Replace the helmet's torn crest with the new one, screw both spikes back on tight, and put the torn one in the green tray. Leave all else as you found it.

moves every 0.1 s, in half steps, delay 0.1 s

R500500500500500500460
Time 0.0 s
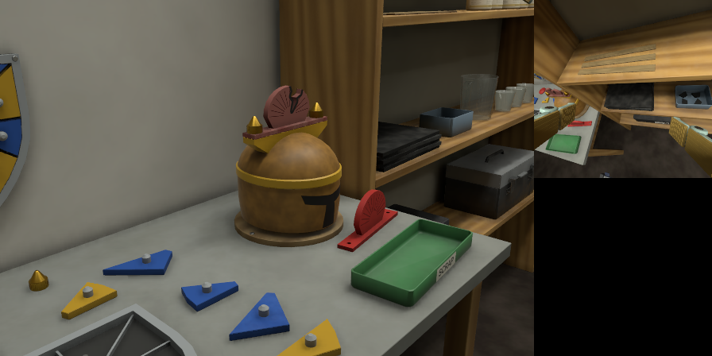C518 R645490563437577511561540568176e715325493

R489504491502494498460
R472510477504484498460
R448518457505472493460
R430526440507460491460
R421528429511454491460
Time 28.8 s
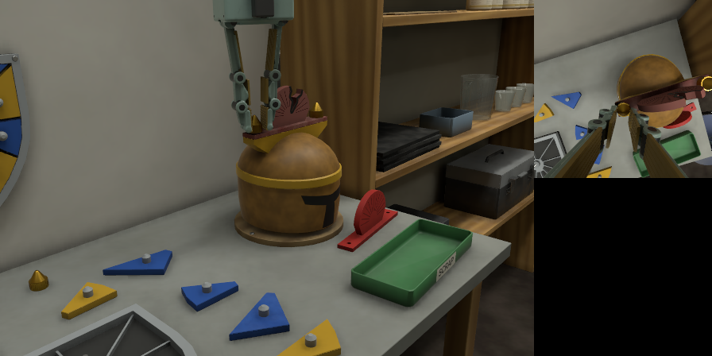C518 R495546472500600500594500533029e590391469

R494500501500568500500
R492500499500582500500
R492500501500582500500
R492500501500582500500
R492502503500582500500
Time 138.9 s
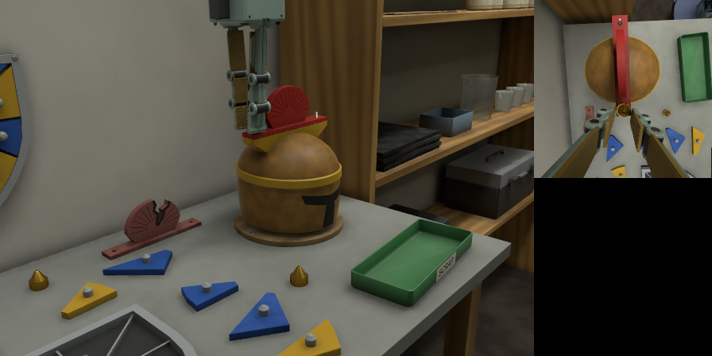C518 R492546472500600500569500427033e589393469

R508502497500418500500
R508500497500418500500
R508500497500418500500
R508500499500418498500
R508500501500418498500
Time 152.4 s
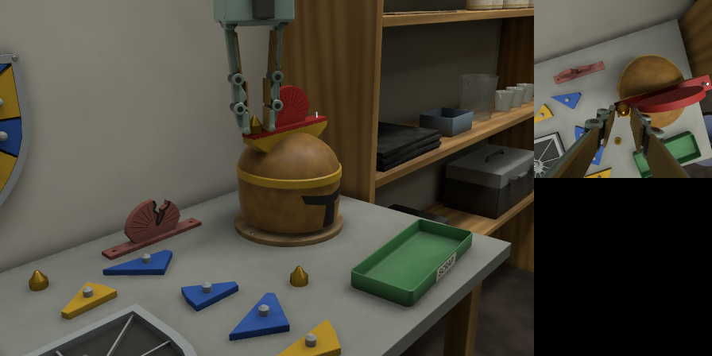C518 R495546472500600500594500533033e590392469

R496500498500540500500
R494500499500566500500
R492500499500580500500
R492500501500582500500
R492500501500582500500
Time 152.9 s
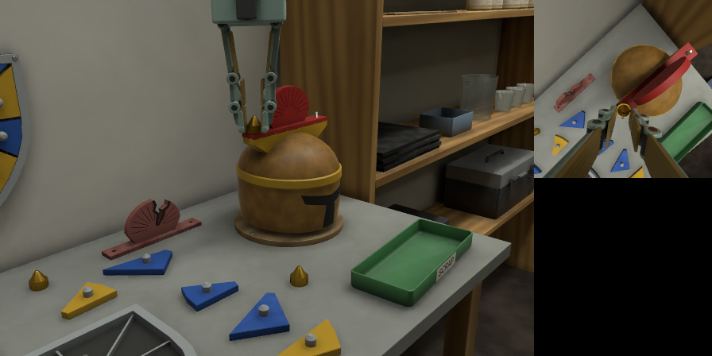C518 R493546472500600500597500477026e589393469

R492500503500582500500
R492500505500582500500
R494500505500582500500
R495500507500582500500
R495500507500582500500
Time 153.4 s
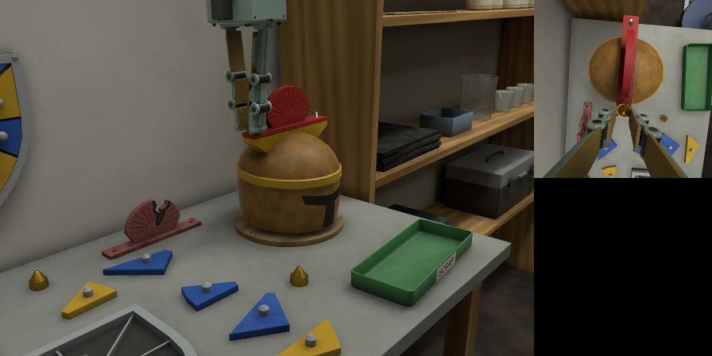C518 R492546473500600500555500416026e588394469

R497500506500582500500
R497500506500582500500
R499500508500582502500
R499500508500582502500
R501500508500570500500
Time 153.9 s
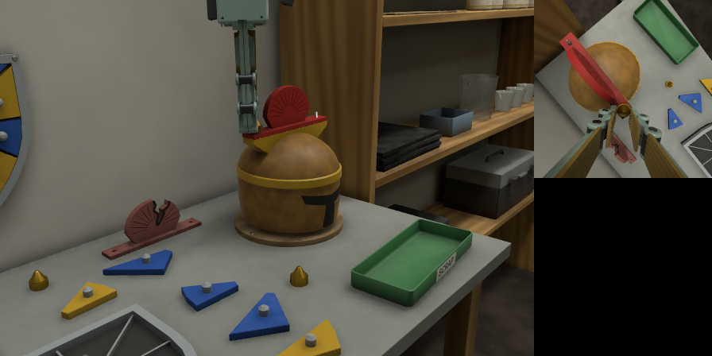C518 R491546475500600500490500401026e588395470

R500500504500538500500
hold
hold
R498500500500496500510
R498500500500488500506
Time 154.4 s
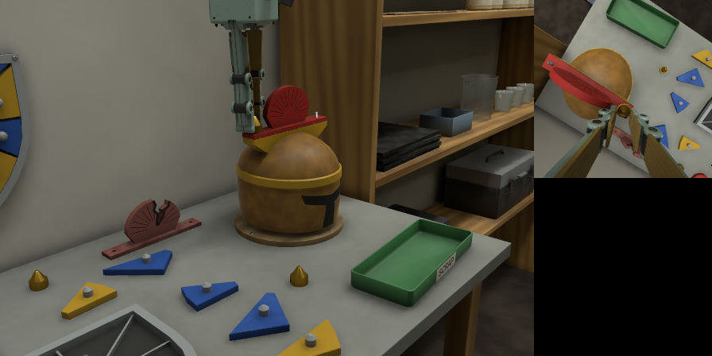C518 R491546475500600500466500406026e588394471

R498500498500462500500
R501500494500434500500
R501500492500422500500
R501500492500420500500
R503500494500420500500
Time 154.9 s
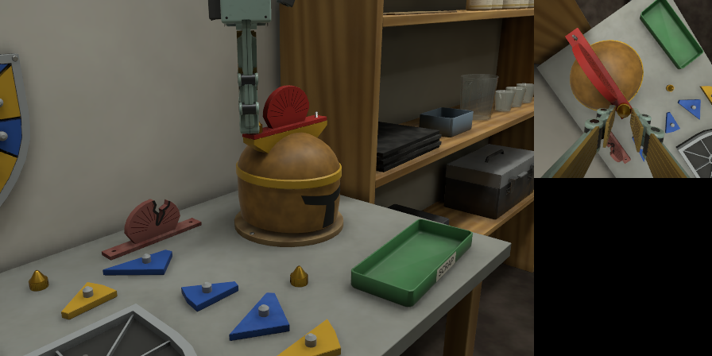C518 R491546474500600500513500401033e588394470

R505500493500420500500
R506500495500420500500
R504500496500420500500
R504500498500420500500
R506500497500420500500
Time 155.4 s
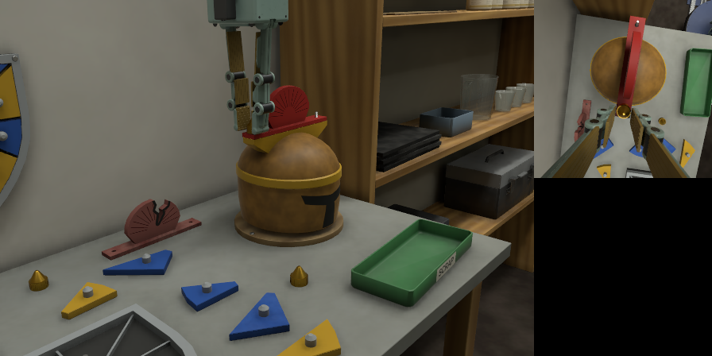C518 R492546473500600500582500442033e589393470

R506500499500420500500
R506500499500420500500
R506500501500420500500
R504500502502426500500
R502500502502454500500
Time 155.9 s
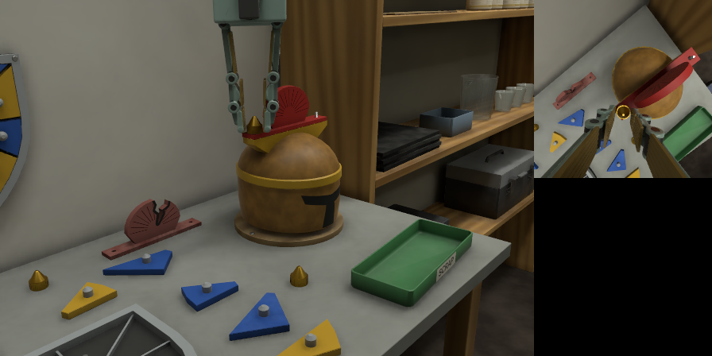C518 R494546473500600500599500511033e590392470

R502500500500484500500
hold
R500500500
R500500498500500500483
R500500500500504500500
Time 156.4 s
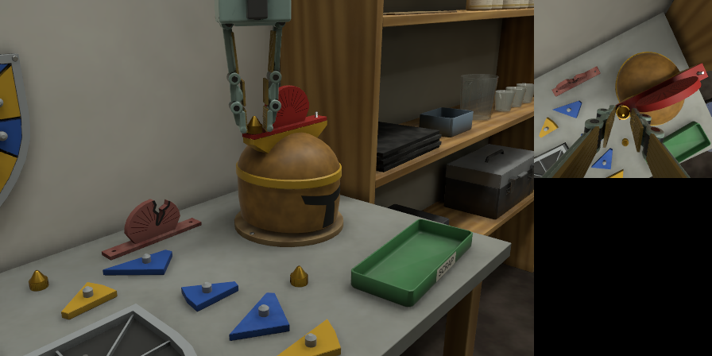C518 R494546473500600500598500518033e590392470

R500500500500512500500
R498500500500538500500
R496500500500566500500
R496500500500580500500
R496500502500582500500
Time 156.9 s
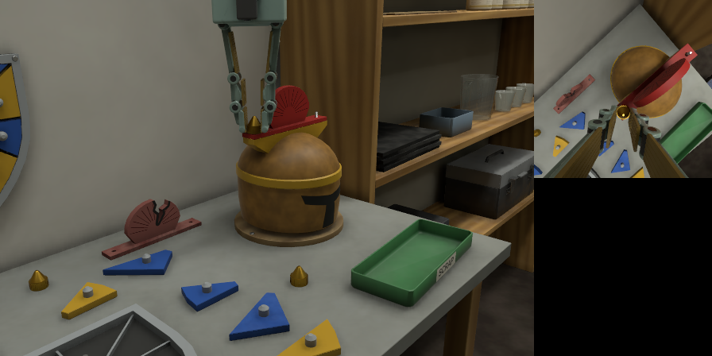C518 R494546473500600500599500484025e589392469

R496500502500582500500
R496500502500582500500
R496500504500582500500
R496500504500582500500
R498500504500582500500
